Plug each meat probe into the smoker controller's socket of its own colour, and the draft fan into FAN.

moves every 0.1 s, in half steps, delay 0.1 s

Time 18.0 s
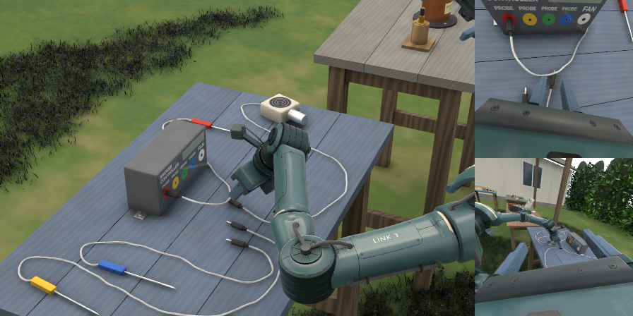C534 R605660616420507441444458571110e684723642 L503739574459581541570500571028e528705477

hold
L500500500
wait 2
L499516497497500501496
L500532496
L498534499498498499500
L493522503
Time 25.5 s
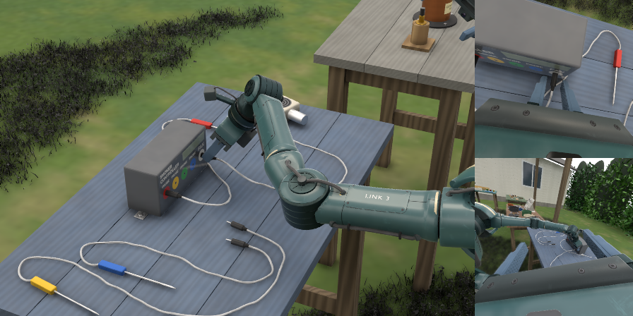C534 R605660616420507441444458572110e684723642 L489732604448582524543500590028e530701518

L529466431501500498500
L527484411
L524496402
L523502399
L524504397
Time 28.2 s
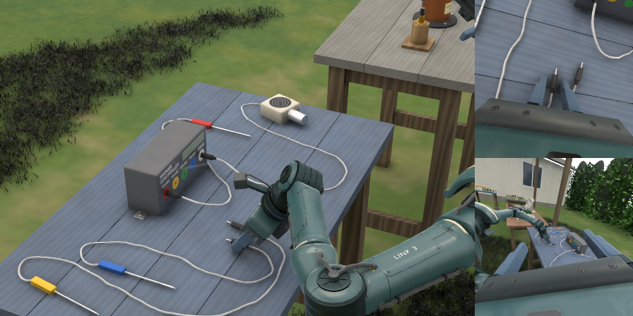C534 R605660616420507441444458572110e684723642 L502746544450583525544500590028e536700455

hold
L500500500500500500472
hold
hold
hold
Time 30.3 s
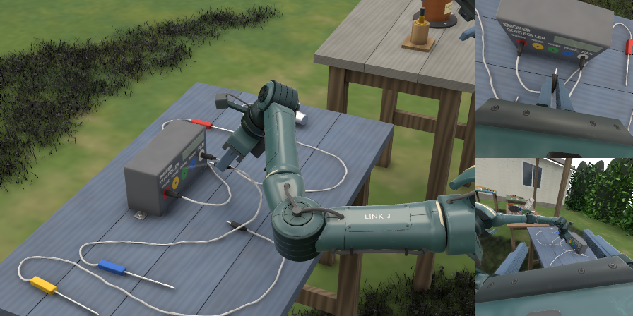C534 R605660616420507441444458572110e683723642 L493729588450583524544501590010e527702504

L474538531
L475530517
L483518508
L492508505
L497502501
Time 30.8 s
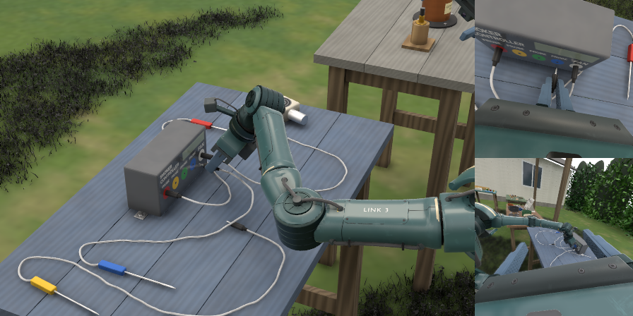C534 R605660616420507441444458572110e683723642 L488736594450583524543501590010e528704508

hold
hold
hold
L500500500
L497500501
L494500501
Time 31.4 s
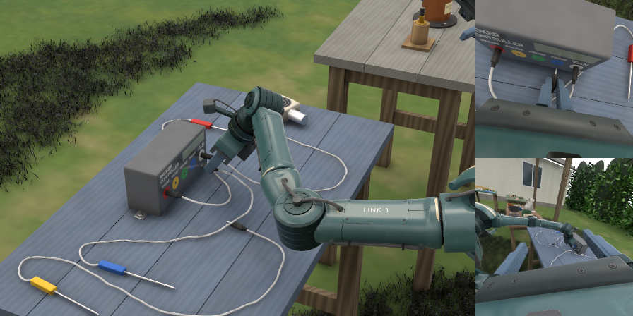C534 R605660616420507441444458572110e683723642 L487736594450583524543501590010e528704508

L492500502
L491500504
L491500504
L490498505
L490498505
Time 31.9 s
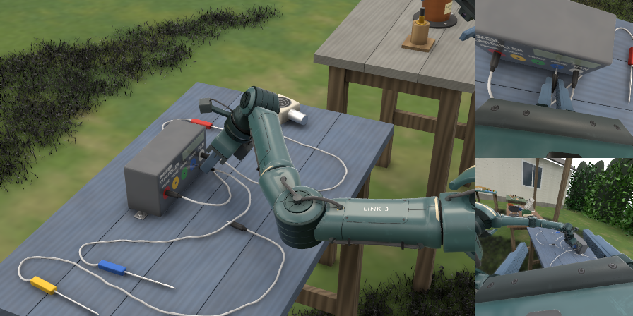C534 R605660616420507441444458572110e683723642 L485736595450583524543501590010e528704510

L490500505
L488500504
L488500504
L487500506
L485500505
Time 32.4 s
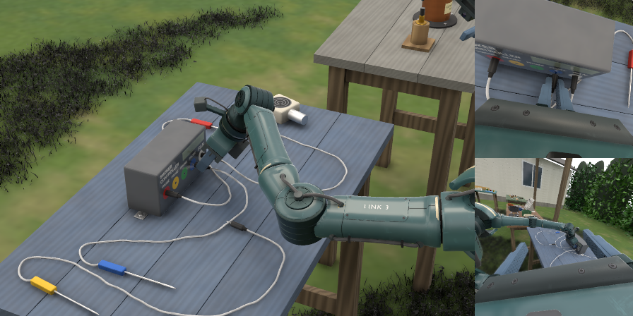C534 R605660616420507441444458571110e683723642 L483736596450583523543500590010e529704512

L482500506
L480500509
L479500508
L479498508
L497502501500500500500
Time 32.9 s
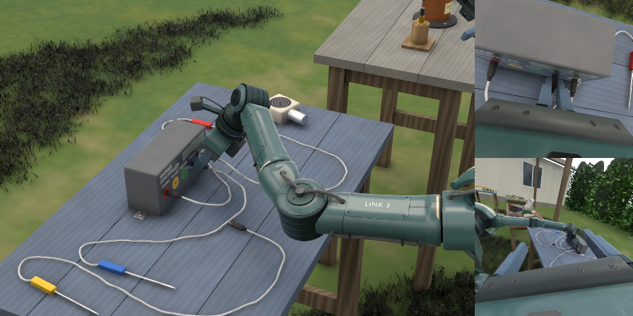C534 R605660616420507441444458571110e683723642 L482737597451584523543501590010e529703513

L497500501502500504500
hold
hold
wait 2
L500498500502498504500
L501498498
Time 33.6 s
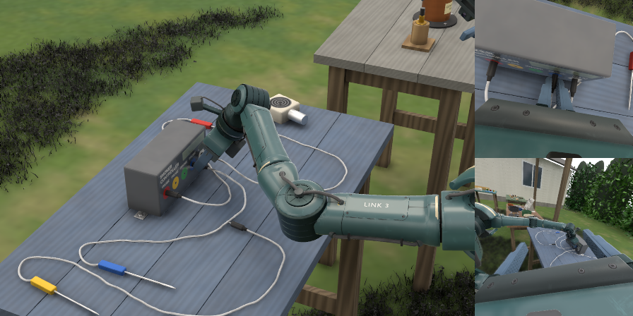C534 R605660616420507441444458572110e683723642 L482737597451584523543501590010e529704513

hold
hold
L503498499500500500518
hold
L501498498
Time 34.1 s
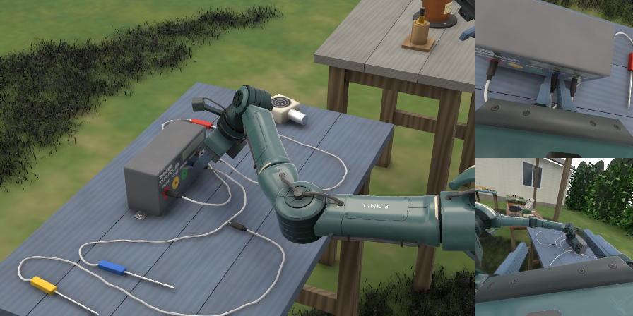C534 R605660616420507441444458572110e683723642 L482737597449583524543500590018e529704512

hold
L501496498
L512476491
L524456480
L536454454500504500500
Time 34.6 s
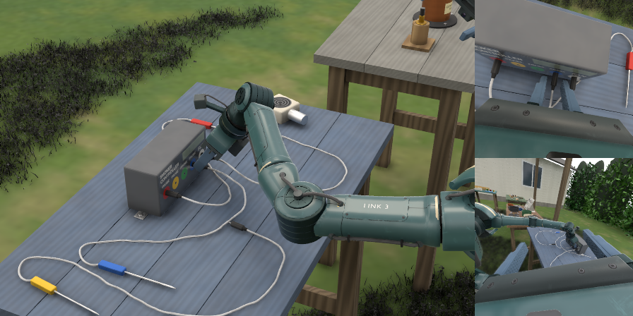C534 R605660616420507441444458572110e683723642 L484732595449583524543500590028e528702510

L542470429500510500500
L543488412500514500500
L544498403500514500500
L545506401498516499500
L543514404499516497500
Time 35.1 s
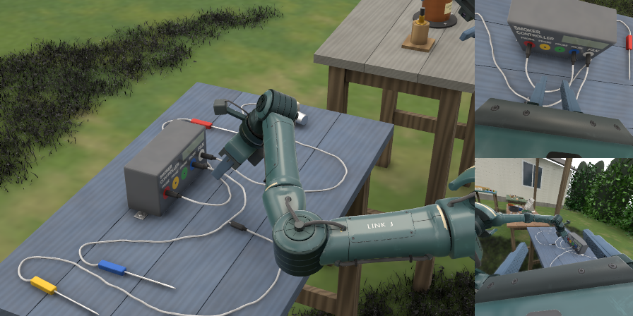C534 R605660616420507441444458571110e683723642 L494727575451582529551501586028e526702490

L538532416499510497500
L531548427
L523552448
L514542466
L507524485
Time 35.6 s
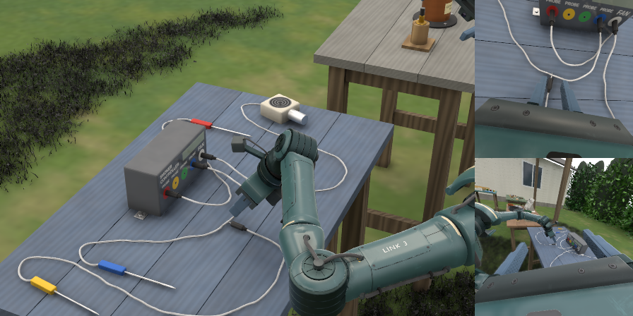C534 R605660616420507441444458571110e683723642 L503737556453583532557500582028e532702464

hold
L500502500
hold
hold
L498514503
L495528504
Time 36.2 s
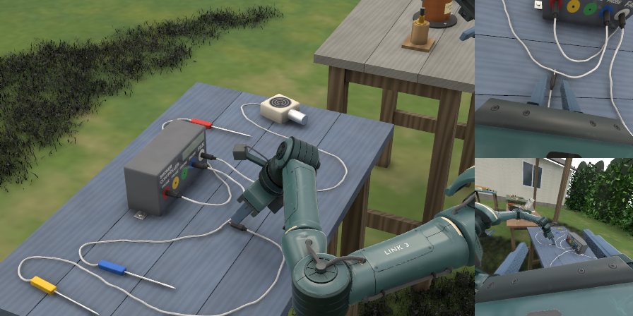C534 R605660616420507441444458572110e683723642 L503739556454583532556500583028e532703464

L495532504
L496524502
L499520502
L499518502
L500512500
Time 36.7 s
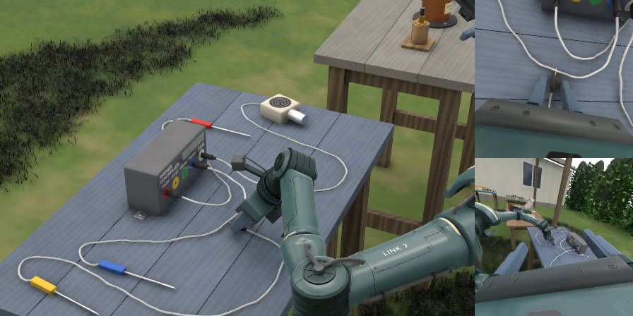C534 R605660616420507441444458572110e683723642 L502746557454583532556500583028e532705464

hold
hold
L500504500500502500472
hold
L500504500498500499500
hold
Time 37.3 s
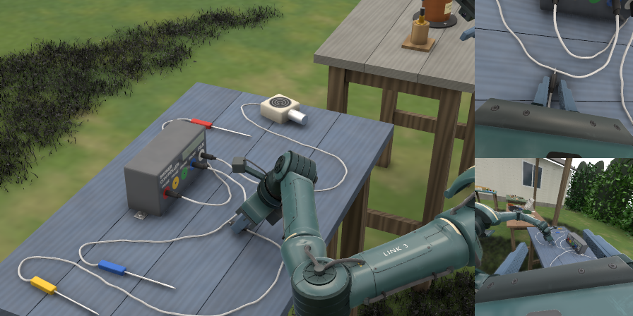C534 R605660616420507441444458572110e684723642 L502746557454582532557500582012e532705464

hold
hold
L500500496
L508490491
L515472488500500500500
L504436500
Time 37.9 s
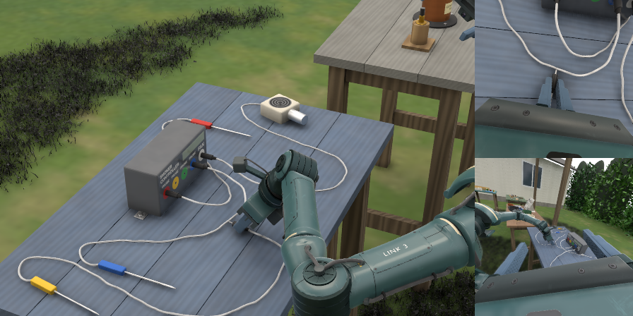C534 R605660616420507441444458571110e683723642 L504744556454583532557500582010e533704463

L484412518500498500500e486480529
L455424545500492500500
L434454565500484500500
L422484572500480500500
L424504568500480500500
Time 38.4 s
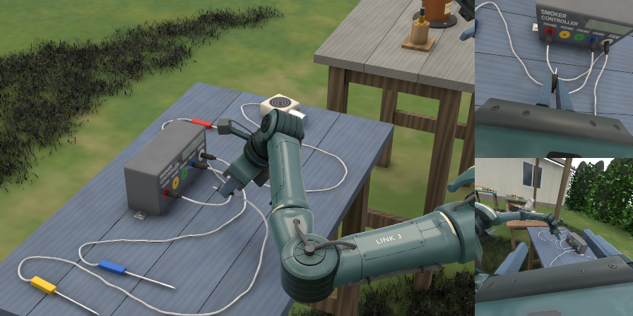C534 R605660616420507441444458572110e683723642 L494729565452583528551500586010e528702475

L437524555501486503500
L452536539
L465536523
L473526514
L486514508
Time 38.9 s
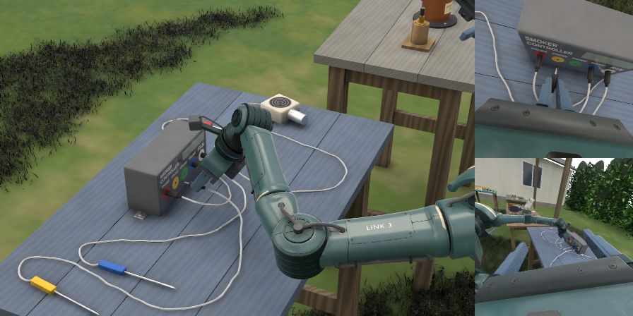C534 R605660616420507441444458572110e683723642 L480736577449583524544500590010e527705492

hold
hold
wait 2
L497500501
L493500503
L492500505
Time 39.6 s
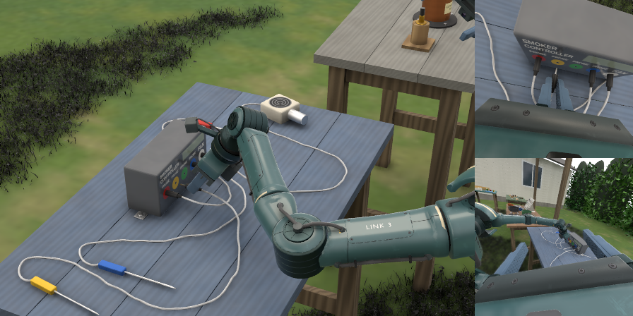C534 R605660616420507441444458572110e683723642 L479737577449583524544500590010e527705493

L492500505
L491500504
L490500505
L490500505
L490500505
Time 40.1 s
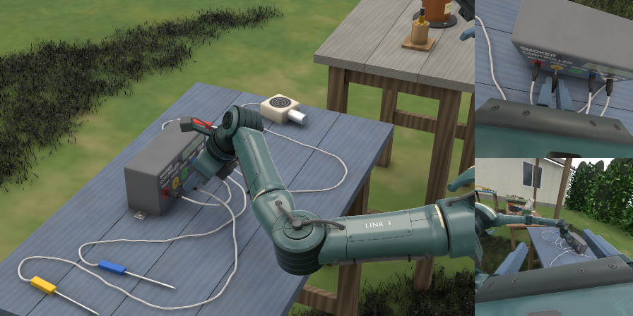C534 R605660616420507441444458572110e683723642 L476737579449583524544500590010e527705495

L488500504
L490500505
L487500506
L487500506
L484500507
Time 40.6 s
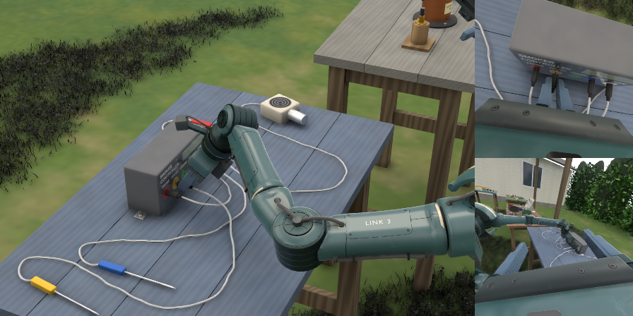C534 R605660616420507441444458571110e683723642 L474737580450583524544500590010e527705497

L483500508
L481500507
L480500509
L497502501500500500500
L497502501502500504500
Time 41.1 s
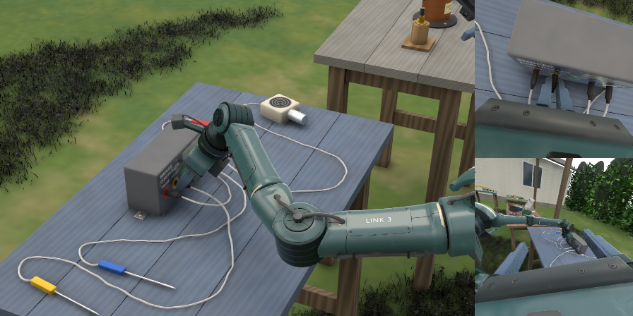C534 R605660616420507441444458571110e684723642 L474737580451584523544500590010e527705498

hold
hold
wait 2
L500500500501500503500
L503500499
hold
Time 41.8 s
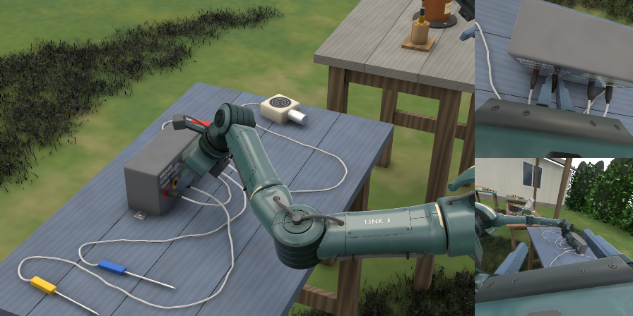C534 R605660616420507441444458572110e683723642 L474737580449583524544500590010e527705497

hold
L503500499501500498520
hold
hold
hold
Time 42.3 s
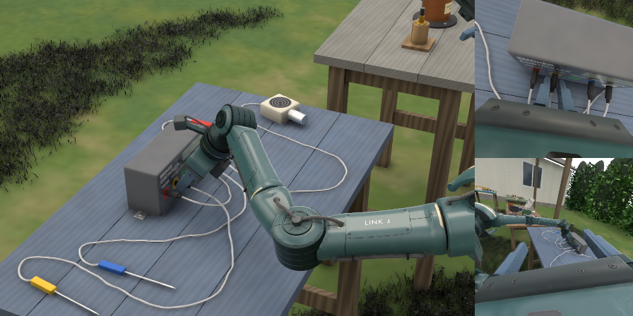C534 R605660616420507441444458572110e683723642 L474737580450583525544500590020e527705497

hold
hold
L501496498
L509478494
L520458491
L534440483
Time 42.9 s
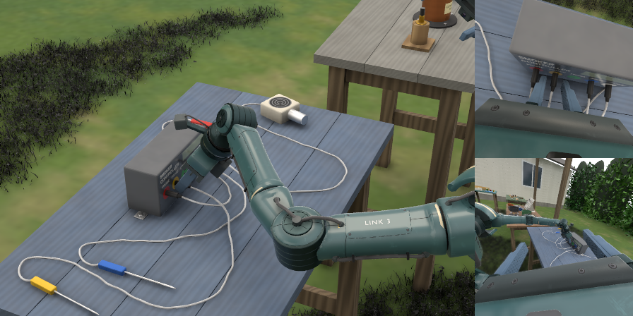C534 R605660616420507441444458572110e683723642 L475734579450583525544500590030e527704495

L543436480501500503500
L551436475
L556440474502498504500
L556444474
L555446473501500503500
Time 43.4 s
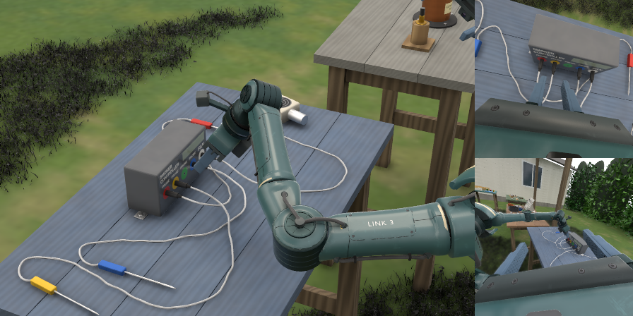C534 R605660616420507441444458571110e683723642 L488717573447581526543500590030e526699489

L543456480501500503500
L530470486
L516488493
hold
L500500500
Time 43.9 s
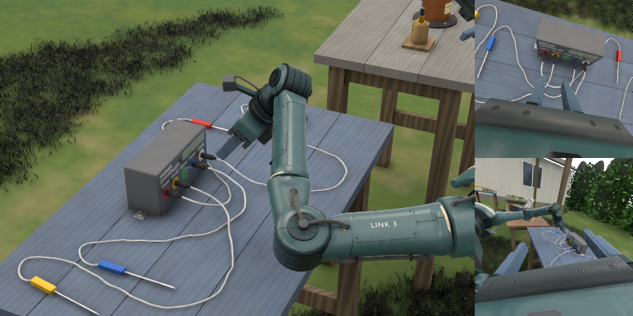C534 R605660616420507441444458572110e683723642 L496709569446580526543500590030e526697486

hold
hold
hold
hold
hold
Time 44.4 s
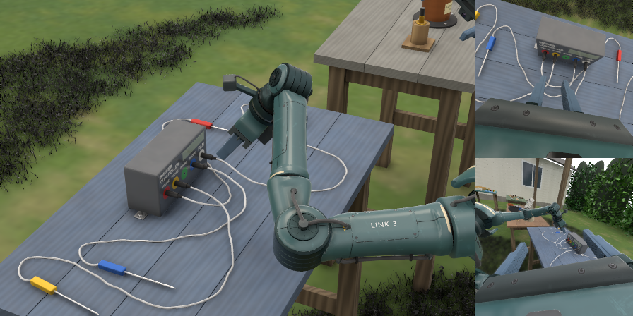C534 R605660616420507441444458572110e683723642 L496709569446580526543500590030e526697486

hold
hold
hold
hold
hold
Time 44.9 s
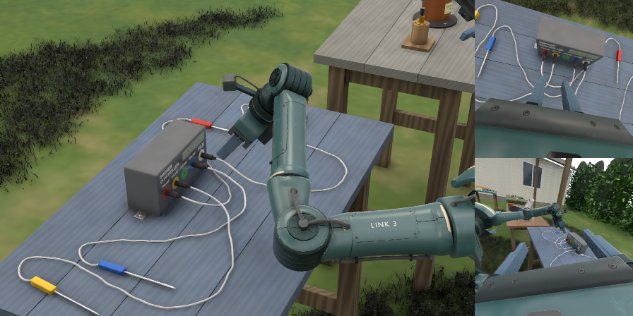C534 R605660616420507441444458572110e683723642 L496709569446580526543500590030e526697486

done
